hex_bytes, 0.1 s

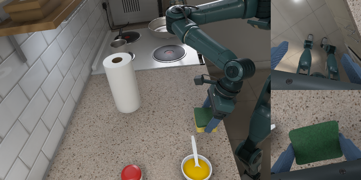R 147 557 496, -38 92 5, 10 -1 99, 82. L 369 383 293, 0 100 0, -64 0 77, 110. Camera 621, -11 62 78, 99 17 0

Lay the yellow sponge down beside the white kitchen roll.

8CB8C785F800800800438800800800800800800000
